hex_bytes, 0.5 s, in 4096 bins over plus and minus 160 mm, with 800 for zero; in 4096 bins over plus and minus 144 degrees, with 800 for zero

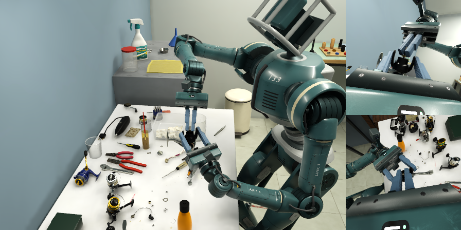R 46 576 935, -9 79 -61, -99 -3 11, 9. L 47 599 933, -42 -45 79, 90 -7 44, 56. Base. Camera 1609, -1 49 87, 100 2 0

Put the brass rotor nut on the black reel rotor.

7E28097F47FD863800FFF800800800800800800940800800800
